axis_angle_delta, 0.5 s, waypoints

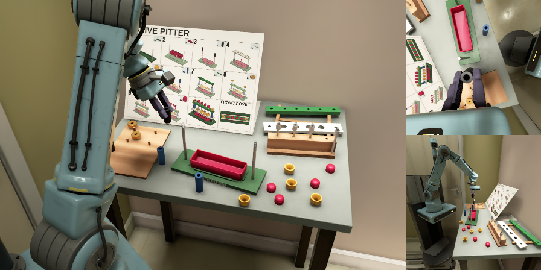R 411 218 185, 20 -46 -87, -92 -40 0, 18. Base. Camera -27 -457 736, 50 60 -62, 75 -66 -3

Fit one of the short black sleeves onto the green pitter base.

position: 3.3 -2.1 0.0; rotation: -0.17 -0.87 0.47 0.2; gripper: 1.5
base: 0.0 0.0 0.0
